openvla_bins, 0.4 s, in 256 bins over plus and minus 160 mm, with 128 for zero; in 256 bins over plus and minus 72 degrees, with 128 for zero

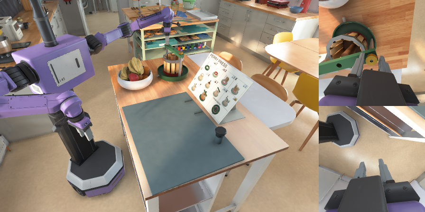R -342 137 847, 6 73 69, 86 31 -40, 38. L 63 -521 1463, 1 77 64, 3 -64 77, 41. Base. Camera 1674, -1 -77 -64

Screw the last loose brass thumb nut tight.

128 128 128 128 128 128 103 128 128 128 127 64 75 111 128 128 128
